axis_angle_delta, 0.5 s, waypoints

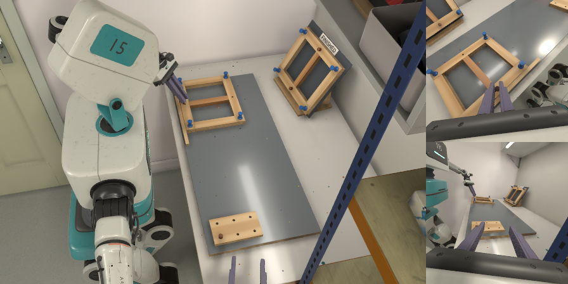R 389 -323 129, 25 95 -21, 97 -25 0, 70. L 288 428 82, 47 -29 -83, -54 -84 0, 13. Base. Camera 213 -773 1230, 10 63 -77, 99 -16 0

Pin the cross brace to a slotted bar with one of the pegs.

right position: 0.0 0.0 0.0
left position: 0.5 1.0 -1.7; rotation: 0.79 -0.28 0.54 0.2; gripper: 0.0
base: 0.0 0.0 0.0
